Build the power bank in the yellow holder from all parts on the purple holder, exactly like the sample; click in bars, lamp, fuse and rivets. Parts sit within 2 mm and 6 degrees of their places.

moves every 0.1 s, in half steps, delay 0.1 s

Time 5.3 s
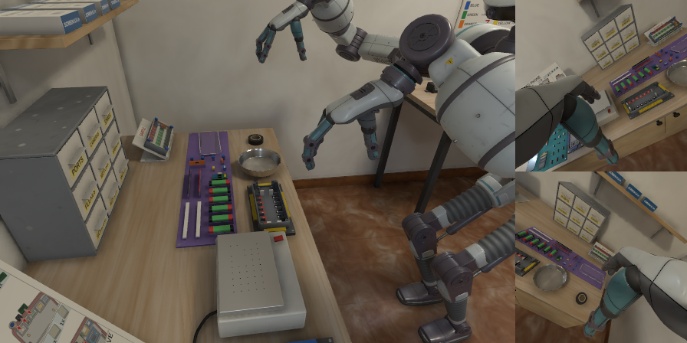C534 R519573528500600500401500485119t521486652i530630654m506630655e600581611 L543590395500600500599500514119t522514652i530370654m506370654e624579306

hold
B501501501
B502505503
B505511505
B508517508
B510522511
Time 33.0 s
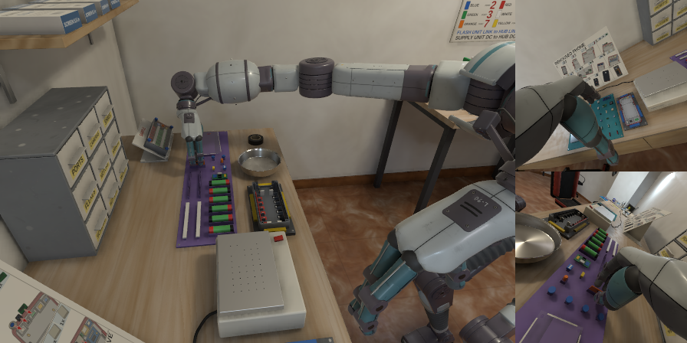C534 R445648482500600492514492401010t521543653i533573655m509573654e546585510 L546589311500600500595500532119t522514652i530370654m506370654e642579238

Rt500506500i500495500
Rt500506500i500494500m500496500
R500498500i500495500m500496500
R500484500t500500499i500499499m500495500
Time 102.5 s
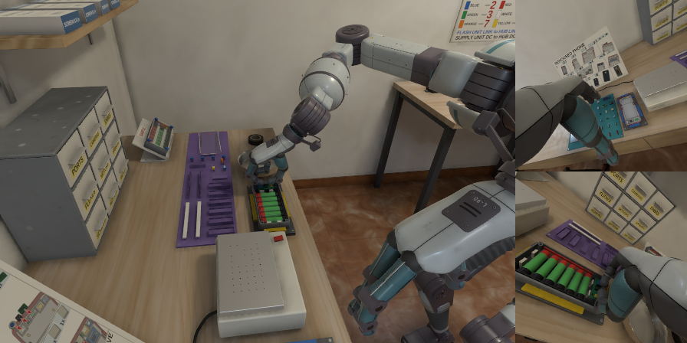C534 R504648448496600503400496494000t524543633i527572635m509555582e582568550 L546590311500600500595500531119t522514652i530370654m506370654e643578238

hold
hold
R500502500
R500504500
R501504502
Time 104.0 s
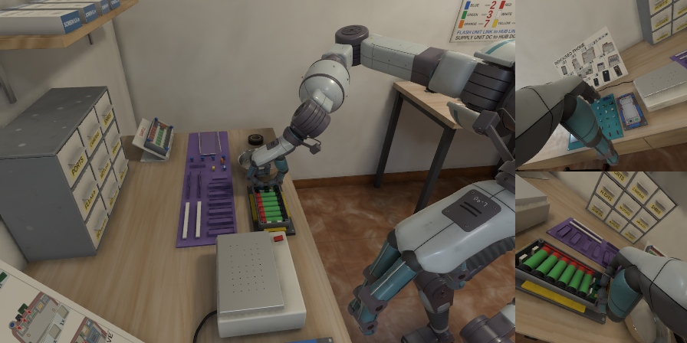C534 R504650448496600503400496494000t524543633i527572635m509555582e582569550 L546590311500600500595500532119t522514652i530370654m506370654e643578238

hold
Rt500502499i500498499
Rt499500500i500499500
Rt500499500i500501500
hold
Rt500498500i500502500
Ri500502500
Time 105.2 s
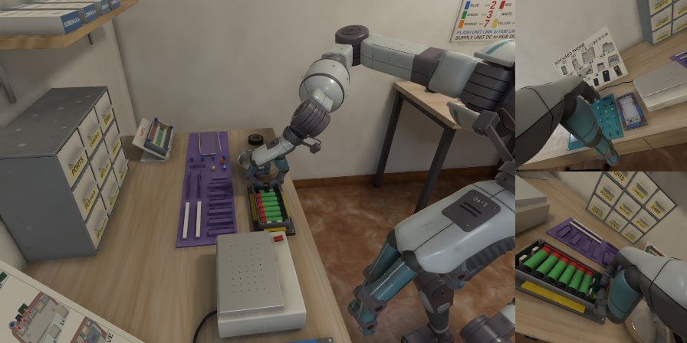C534 R504648448496600503400496494004t524540633i527575636m509555582e583569550 L546590311500600500595500532119t522514652i530370654m506370654e643578238

R458444531500500497500t500501500m500499507e512486509
R427452553499502496500m500500507e510490507
R401474572498502494500m500500507e504496502
R385490584497502492500e496494495
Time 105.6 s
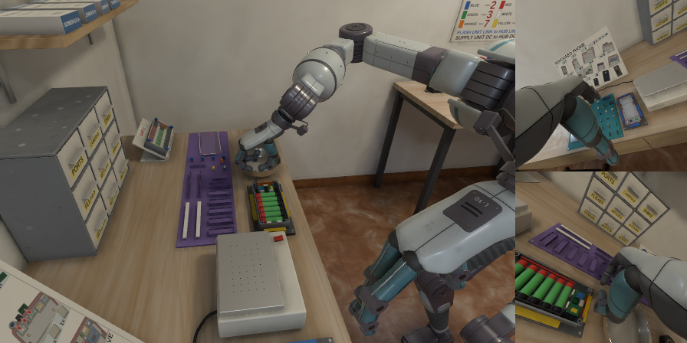C534 R494640455498600503400498495004t524541633i527575636m509554589e584567551 L547590311500600500595500532119t522514652i530370654m506370654e643578238

R382496589497502492500i499500500m500500503e486492488
R383500588498502494500e474488479
R388504584498502494500
R411512565
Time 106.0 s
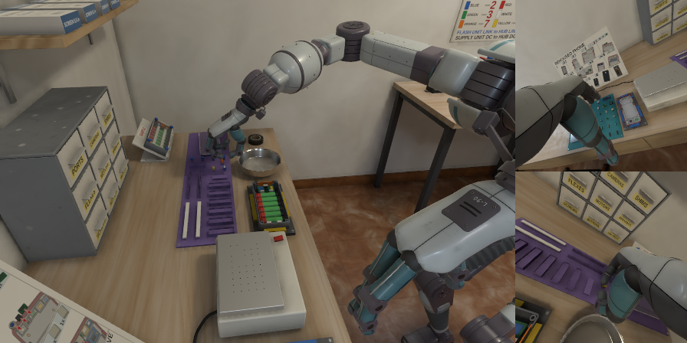C534 R470639473504600501400504496004t524541633i526575636m509554592e581565549 L546590311500600500595501532119t522514652i530370654m506370654e643578238

R449524539500502500500
R480526517
R496514505501500502500
R500504500
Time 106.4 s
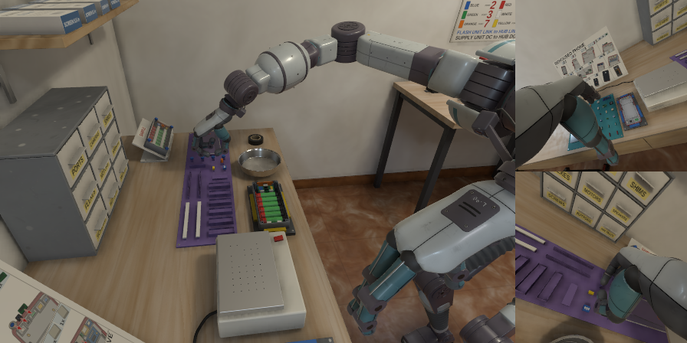C534 R460643480506600501400506497004t524541633i526576636m509554592e577565546 L546590311500600500595500531119t522514652i530370654m506370654e643578238

hold
hold
hold
R499510496t500502500i500498500
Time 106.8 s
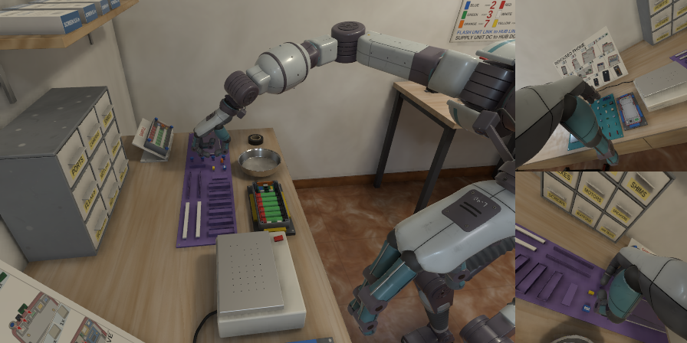C534 R460643480505600501400505496004t524541633i526576636m509554592e577565546 L546590311500600500595500532119t522514652i530370654m506370654e643578238

R500522490t500501500
R499538486t500503499i500497498m500500498
R499546486t500502500i500498500m500500501e484500489
R500542490t500501500i500498500m500501500
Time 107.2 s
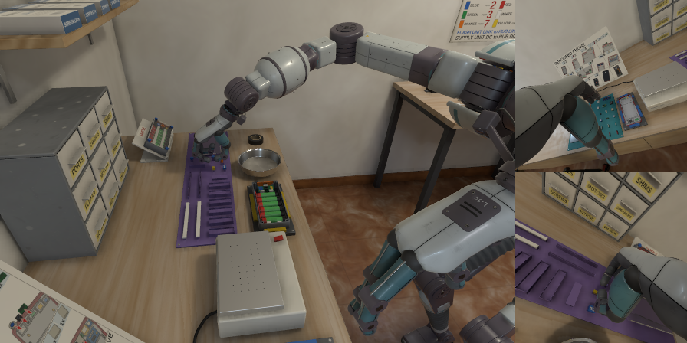C534 R460649478505600501400505496000t524543633i527573635m509554592e575566545 L546590311500600500595500532119t522514652i530370654m506370654e643578238

R499528496i500500501m500500501
R500516500
hold
Rt500501500
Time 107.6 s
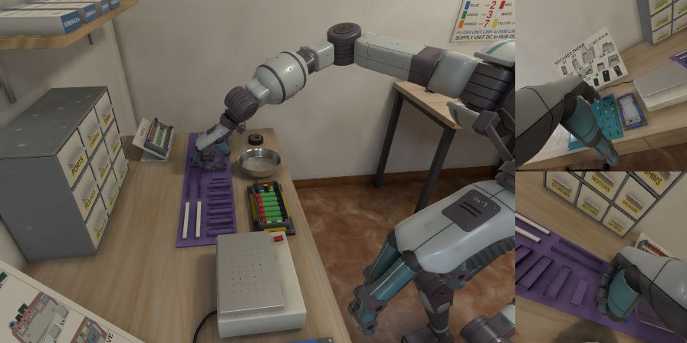C534 R460654477505600501400505497000t524543633i527573636m509554593e573566543 L546590311500600500595500532119t522514652i530370654m506370654e643578238

hold
Ri500498500
Rt500504500i501495500
Rt500504500i501495500
Rt500504500i501495500
R500496500t500499500i500499499
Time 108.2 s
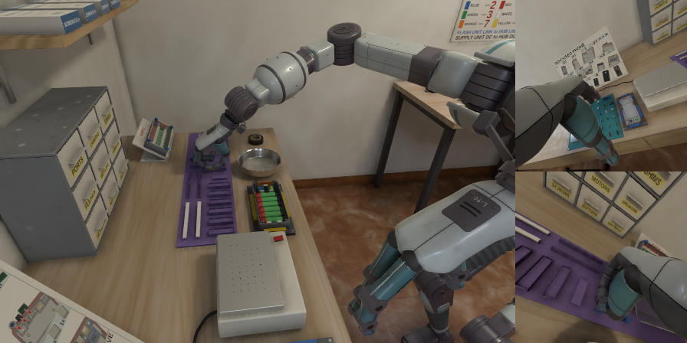C534 R460654477505600501400505496000t524547633i528568636m509554593e573566543 L546590311500600500595500532119t522514652i530370654m506370654e643578238

R500486500t500501499i500497498m500500499
R503470498t500503498i500497497m500499496
R517450490
R534438479i501497499m500500496
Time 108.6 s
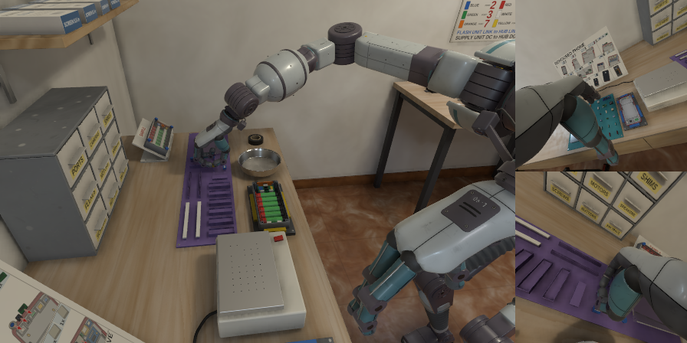C534 R460650476505600501400505496000t524546633i527568635m509554590e574566544 L546590311500600500595500532119t522514652i530370654m506370654e643578238

R560444463m500500496
R580460450500500500500m500500496
R597480439m500500496e530500520
R607490432e528500517
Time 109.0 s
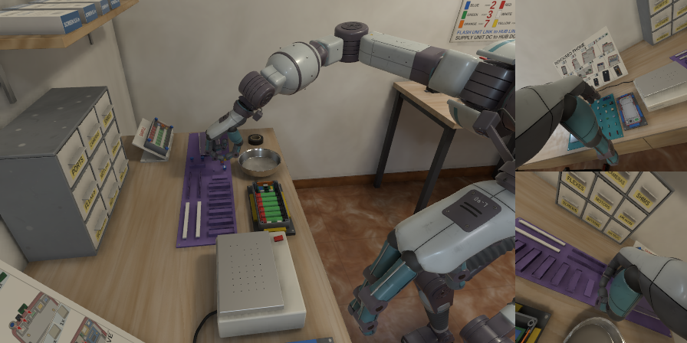C534 R473640469504600501400504497000t524546633i528568636m509554585e580565548 L546590311500600500595500531119t522514652i530370654m506370654e643578238

R613498427t501504498m500501497e521502514
R614504429e514506509
R608504434e508502504
R595508441
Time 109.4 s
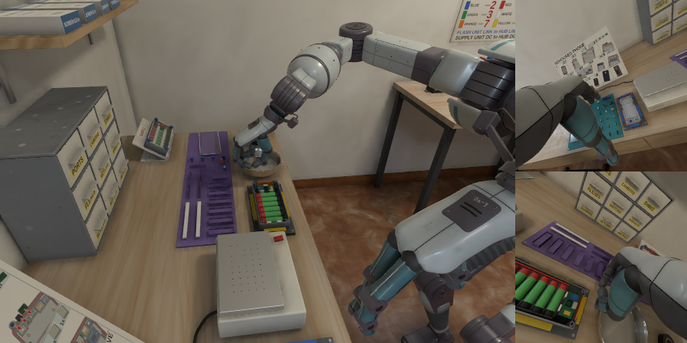C534 R497639455504600501400504497000t524546633i528568636m509555582e585566551 L546590311500600500595500532119t522514652i530370654m506370654e643578238

R566514458
R535520476
R513516490
R503508498
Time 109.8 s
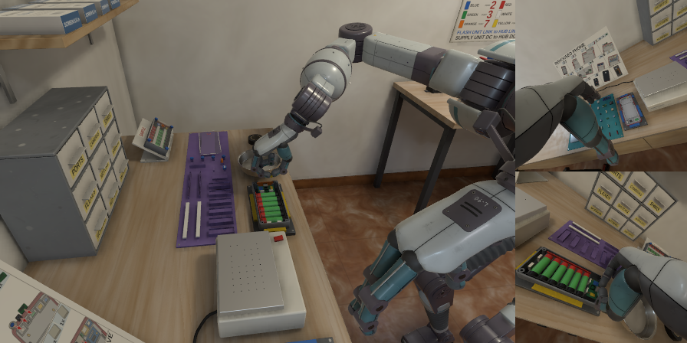C534 R509642448504600501400504497000t524546633i528568636m509555582e584566551 L546590311500600500595500532119t522514652i530370654m506370654e643578238

hold
hold
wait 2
R501518494
R501534492
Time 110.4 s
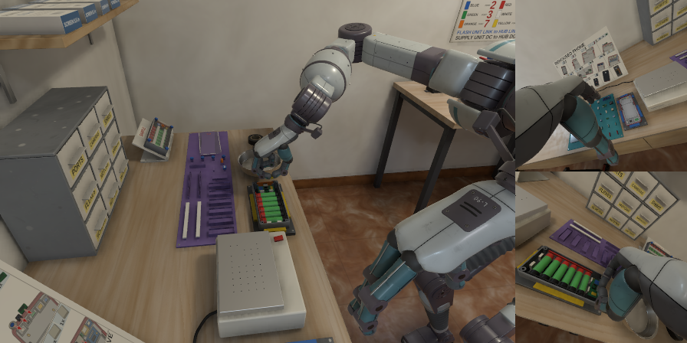C534 R509642447505600501400505497000t524546633i528568636m509555582e584567551 L546590311500600500595500532119t522514652i530370654m506370654e643578238

R500540493
R499532496
R502520499
hold
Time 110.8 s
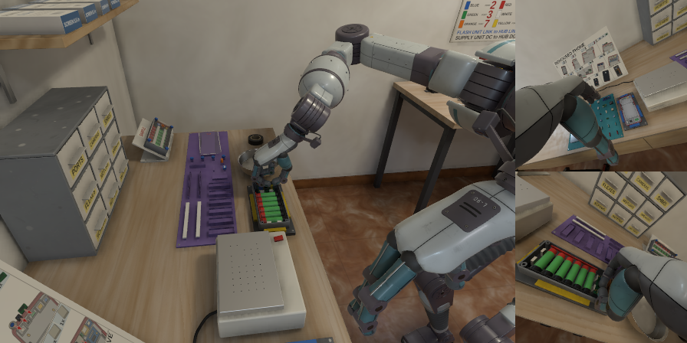C534 R509650446505600501400505497000t524546633i528568636m509555582e581568549 L546590311500600500595500532119t522514652i530370654m506370654e643578238

hold
hold
Rt500503499m500501499
Rt500501500i500499500m500500499
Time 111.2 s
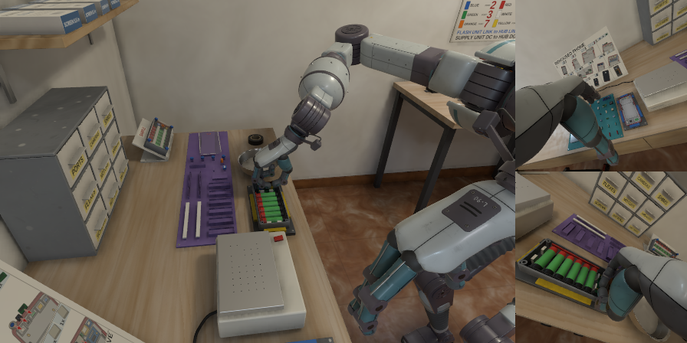C534 R509650446505600501400505497000t524546633i528568636m509555582e582568549 L546590311500600500595500532119t522514652i530370654m506370654e643578238

Rt500499500i500501500m500499500
Rm500499501
Rt500498500i500502500
Rt500498500i499504500m500500505
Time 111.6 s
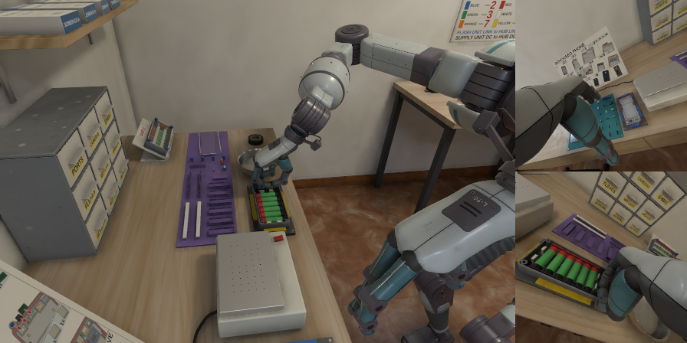C534 R509650446505600501400505497000t524546633i528569636m509554581e582568550 L546590311500600500595500532119t522514652i530370654m506370654e643578238

Rt500499500m500500508
hold
R500498500
R498484501
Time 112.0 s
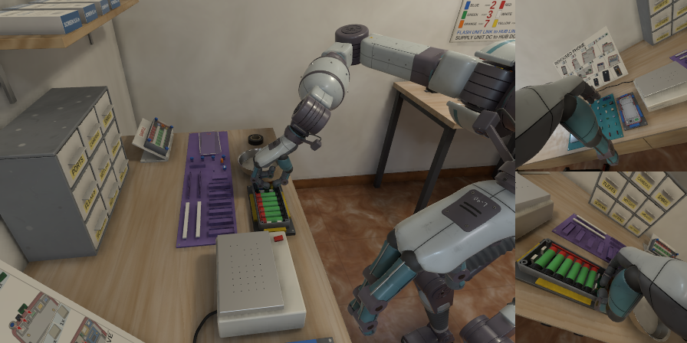C534 R509650446505600501400505497000t524544633i527572636m509554589e582568550 L546590311500600500595500532119t522514652i530370654m506370654e643578238

R495468504498506501500m500500501e502490503
R481454512499522506500m500500502e496484495
R467452520500534507500m500500503e487482490
R467462520502532506500
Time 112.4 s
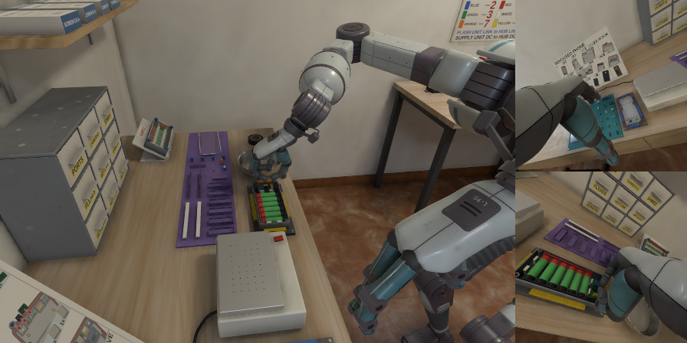C534 R506643448503600500400503506000t524544633i527573636m509554591e582566550 L546589311500600500595500532119t522514652i530370654m506370654e643578238

R477474512502524506500
R488486507502514503500
hold
hold
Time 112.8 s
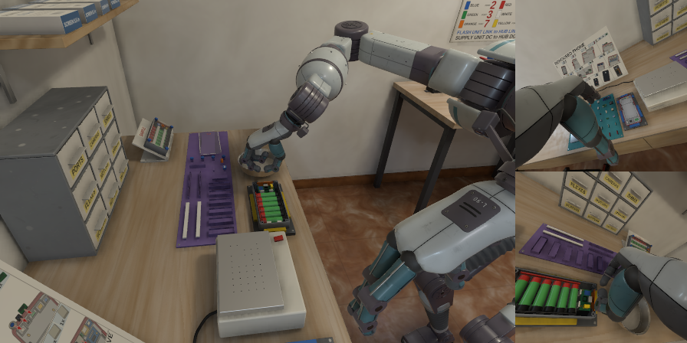C534 R502638450500600500402500521000t524544633i527573636m509554592e579564548 L546590311500600500595500532119t522514652i530370654m506370654e643578238

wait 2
Rt500499502i499501502
Rt500491510i497513512
Rt500472519i495534519
Rt501453517i496547513
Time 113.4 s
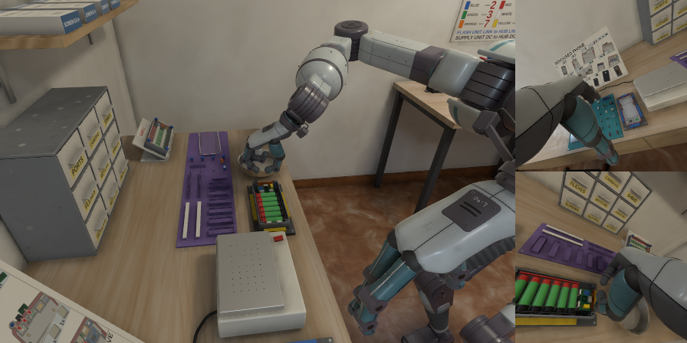C534 R502638450500600501402500521009t524538640i525581645m509554593e579564547 L546590311500600500595500532119t522514652i530370654m506370654e643578238

Rt500457508i498539503
Rt498472500
Rt497487497i500508498
hold
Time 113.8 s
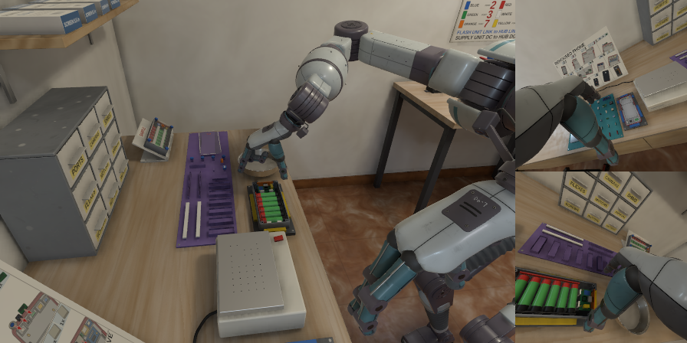C534 R502638450500600501402500521081t523490653i521628653m509554593e579564547 L546590311500600500595500532119t522514652i530370654m506370654e643578238

hold
R493500508503508500500t499504501i500499500
R483502518507518500500t499509502i500496502
R467502532514532499500t500512501i500493501
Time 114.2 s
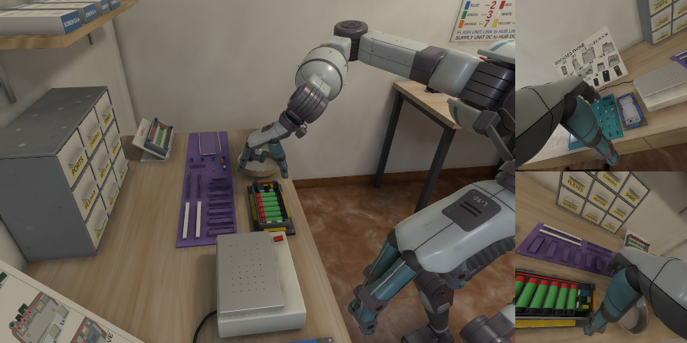C534 R501638451500600502403499525081t521489652i521626654m509554593e579564547 L546589311500600500595500532119t522514652i530370654m506370654e643578238

R452502546520544497500t500512500i500492500e445478454
R441502555525554494500t500511500i500491500e431472439
R436502561528560491500t500511500i500491500e425472427
R434504565528562487500t500511500i500490500e424478419
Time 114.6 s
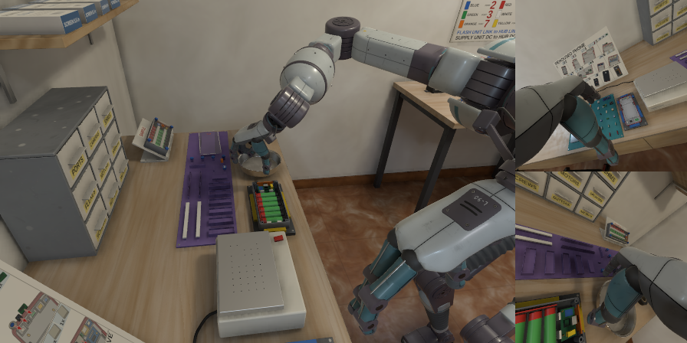C534 R491638461505599515416497554060t521504653i521615655m509554593e569560539 L546589311500600500595500532119t522514652i530370654m506370654e643578238

R432504566528562484500t500511500i500490500
R429500566527562482500t500511500i500490500
R431500567524562482500t500510500i500489500
R435502564520558480500t500509500i500489500
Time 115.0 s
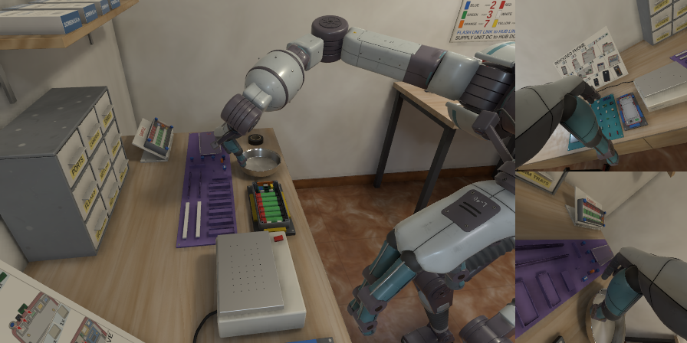C534 R478639475526593525447492584040t521518653i521602655m509554593e555558523 L546589311500600500595501532119t522514652i530370654m506370654e642579238

R442504559517552480500t500508500i501489500e444512412
R455502544511540484500t500508500i501490500
R472500529508526491500t500509500i501489500
R489504516505512496500t500509500i501489500
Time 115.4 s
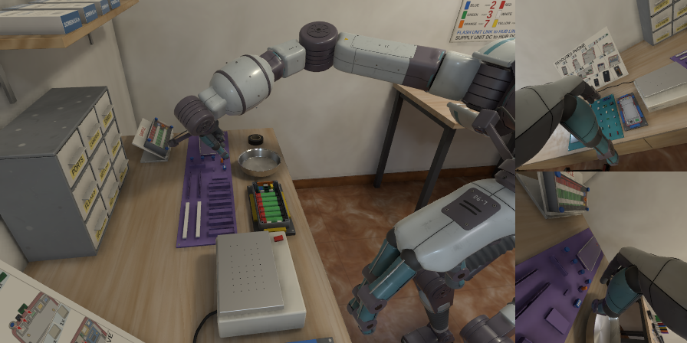C534 R468639486546587521477489597022t521528653i522588655m509554593e544560506 L546589311500600500595500532119t522514652i530370654m506370654e643577238

Rt500510500i501489500
Rt500508500i501495500
Rt500503500i501496500
Rt500499500i500499500
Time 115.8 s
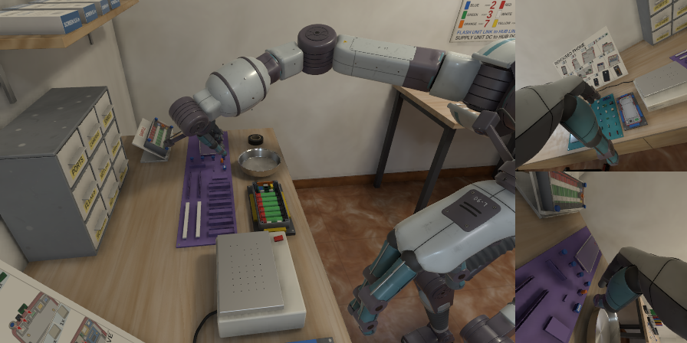C534 R467639487547586521480488597006t521539653i524577655m509554593e543561503 L546590311500600500595500532119t522514652i530370654m506370654e643578238

Rt500503499i500495499m500500498
Rt500501500i500499500m500500501
Rt500502500i500499500m500500501
Rt500504499i500496499m500500498
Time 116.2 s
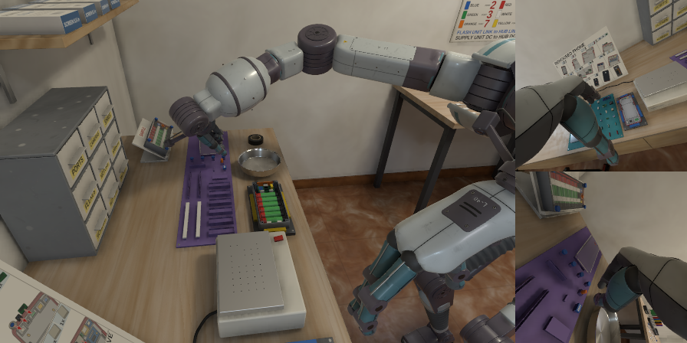C534 R467639487547586521479488597004t521540653i524574655m509554593e543561503 L546590311500600500595500532119t522514652i530370654m506370654e643578238

Rt500501500i500501500m500501500e497484492
Rt500499500m500500501e496466481
Re495458476
Re495452474 Le500500500
Re495438466
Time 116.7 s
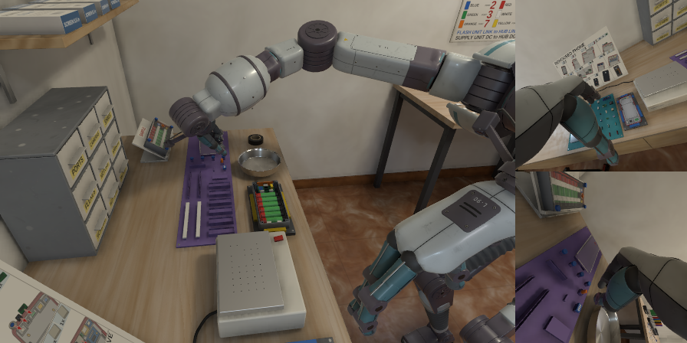C534 R467639487547586521479488597003t521541653i524575655m509554593e542559502 L546590311500600500595500532119t522514652i530370654m506370654e643578238

Re496446468
hold
hold
hold
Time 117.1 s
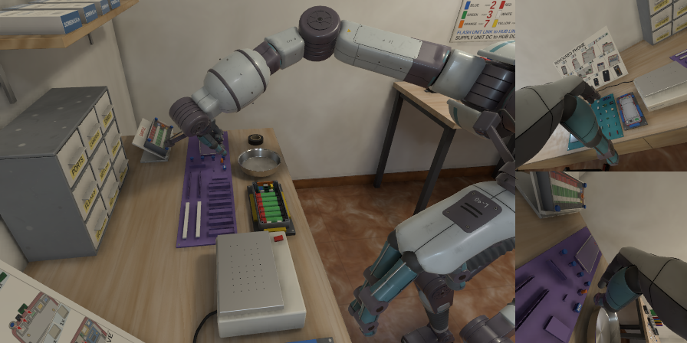C534 R467639487547586521479487597004t521541653i524575655m509554593e541549496 L546590311500600500595500532119t522514652i530370654m506370654e642579238

hold
R500500500
hold
R497510500
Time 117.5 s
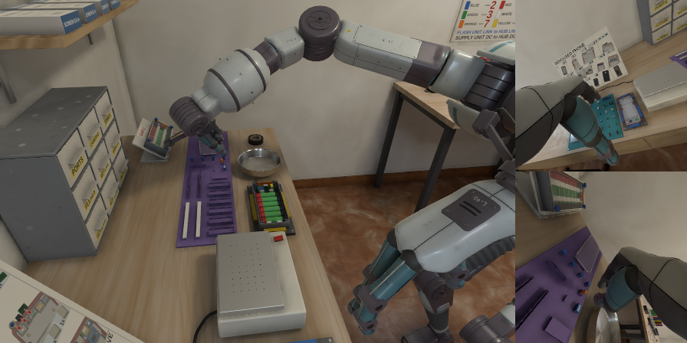C534 R467639487547586521479488597004t521541653i524575655m509554593e541549497 L546590311500600500595500531119t522514652i530370654m506370654e642579238

R493526500e492524496
R490542500e492540499
R493546500e492538496
R497540500e494526495
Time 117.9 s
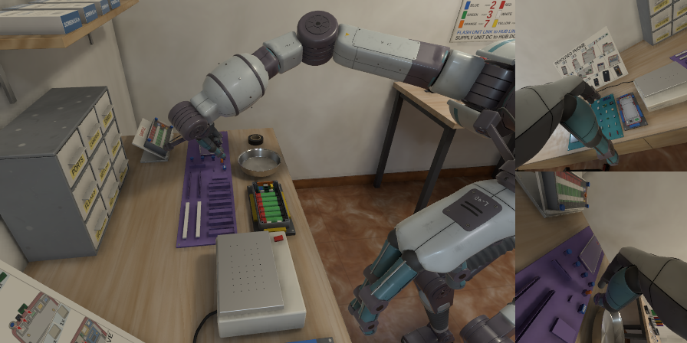C534 R466644487547586521479488597004t521541653i524575655m509554593e540553496 L546589311499600500595501532119t522514652i530370654m506370654e643578238

Re499508498
R500504500
hold
hold
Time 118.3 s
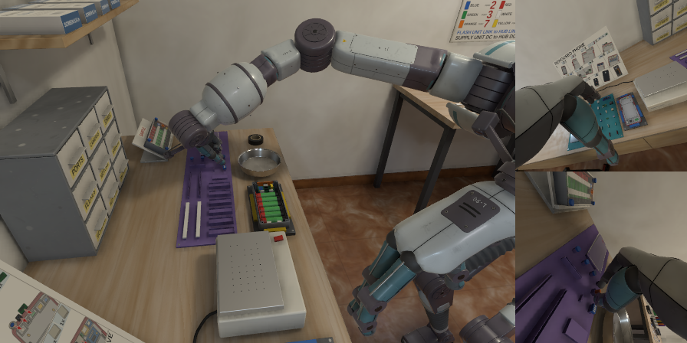C534 R465649487547586521479488597004t521541653i524575655m509554593e539557495 L546590311500600500595500531119t522514652i530370654m506370654e642579238

Rt500502500i500498500
Rt500504500i500496500
hold
Rt500504500i501496500
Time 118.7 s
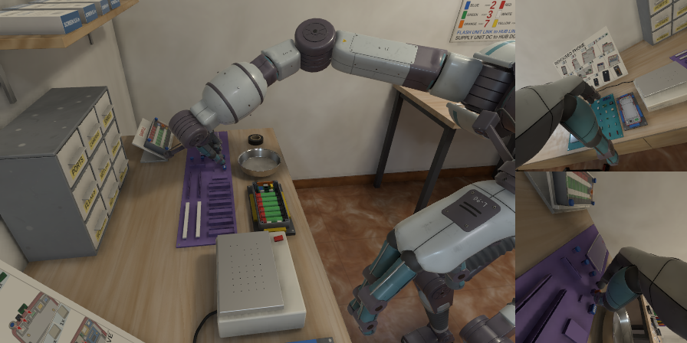C534 R465649487547586521479488597000t522544653i524572655m509554593e540557495 L546590311500600500595500532119t522514652i530370654m506370654e642579238

Rt500503500i501496500
Rt500499500i500500499
Rt500502499i500497499m500500499
Rt501506498i501494498m500499496
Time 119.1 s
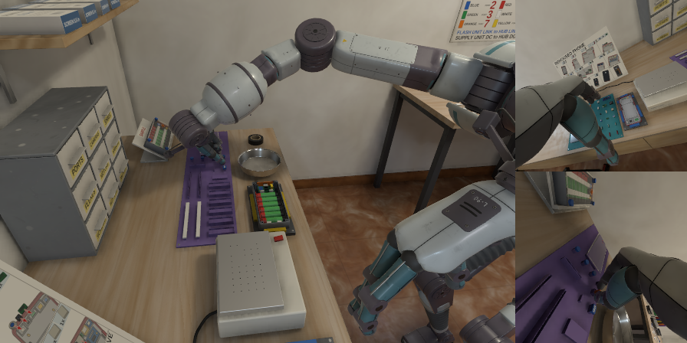C534 R465649487547586521479488597000t521544653i524571655m509554593e540557495 L546590311500600500595500532119t522514652i530370654m506370654e642579238

R502492499
R502474499m500500496
R512458486m500500496
R536450461m500500496e512464513
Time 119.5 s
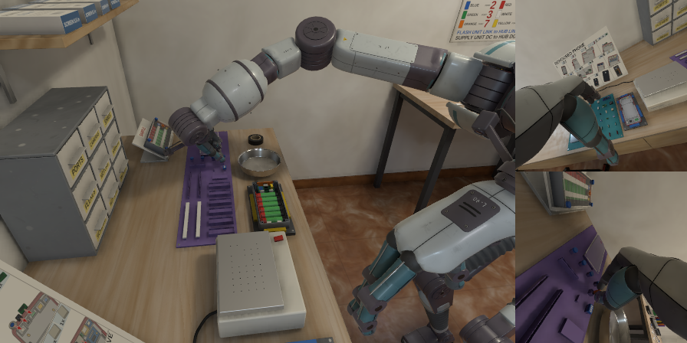C534 R465645487547586521479488597000t522545653i525570654m509554588e540556496 L546590311500600500595500531119t522514652i530370654m506370654e642579238

R562458433m500500496e514458512
R583474410e512466509
R595492396m500500496e504484502
R598500391e497490490
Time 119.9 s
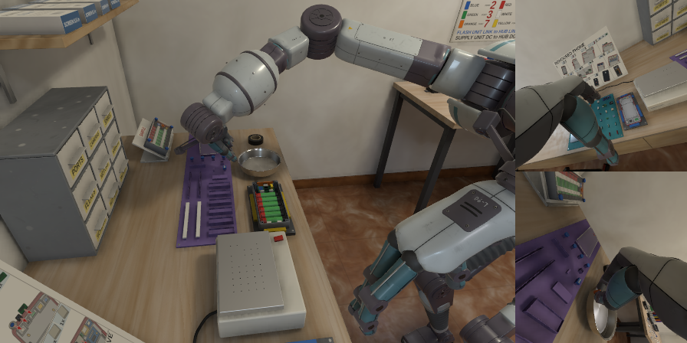C534 R479638472546586521479487597000t522545653i525570654m509554584e543548499 L546589311500600500595500532119t522514652i530370654m506370654e643579238

R597502392m500500497e494486479
R593502397m500501498e491486472
R579498413e490488470
R557500437m500502498e491494474
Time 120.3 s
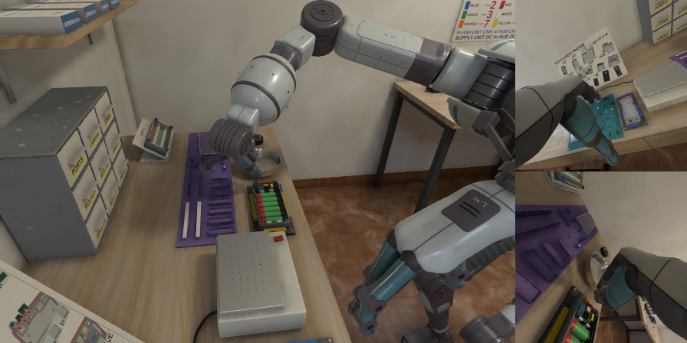C534 R501638449545586522479487597000t522545653i525570654m509555580e542545494 L546589311500600500595500532119t522514652i530370654m506370654e643578238

R532502463e495494484
R514502485
hold
R499500498499502498500
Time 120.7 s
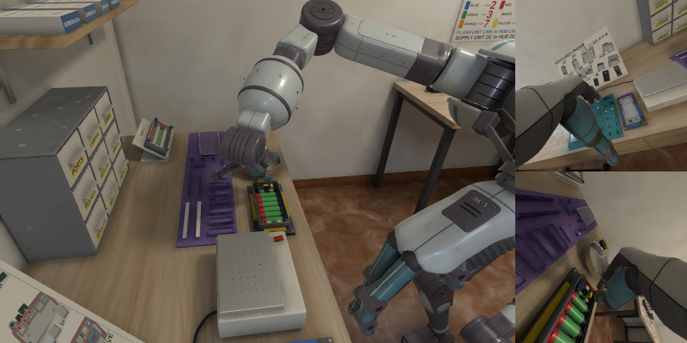C534 R505638445546586521479487597000t522545653i525570654m509556578e541544492 L546590311500600500595500532119t522514652i530370654m506370654e643579238

hold
R500500500
hold
hold
R497510500
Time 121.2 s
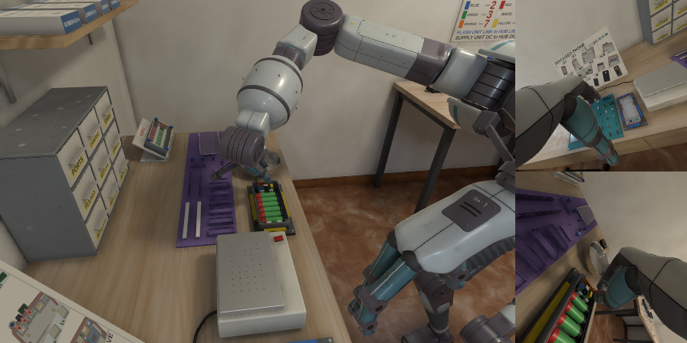C534 R505638444547586521480488597000t522545653i525570654m509556578e541544492 L546590311500600500595500532119t522514652i530370654m506370654e643579238

R493522500499500498500
R493528500
R494526502
hold
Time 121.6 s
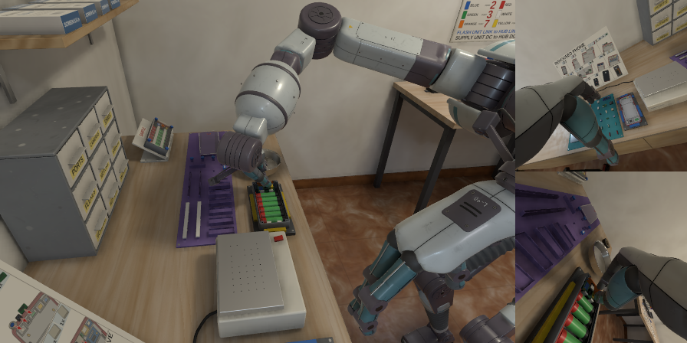C534 R504643444548585520480488597000t522545653i525570654m509556578e540546491 L546590311500600500595500532119t522514652i530370654m506370654e643579238

R500504500
hold
hold
hold
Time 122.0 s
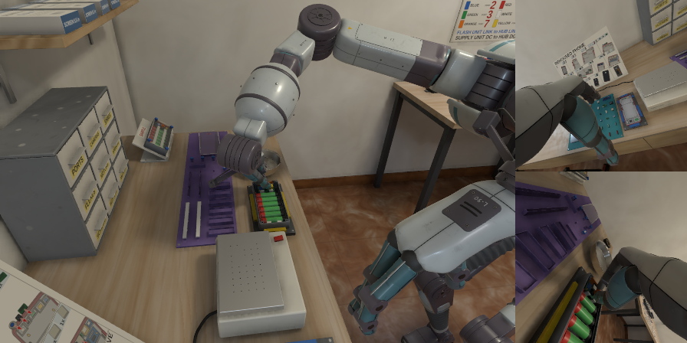C534 R504644445548586520480488597000t522545653i525570654m509556578e540547491 L546590311500600500595500532119t522514652i530370654m506370654e643579238

R498502501
hold
R500502500
R500504500
R500506500
R500506500
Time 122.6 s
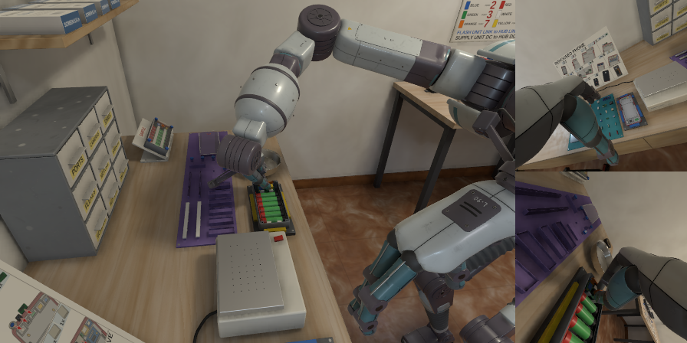C534 R504644445548586520480488597000t522545653i525570654m509556578e540548491 L546590311500600500595500532119t522514652i530370654m506370654e643579238

hold
Rt502506499
hold
hold
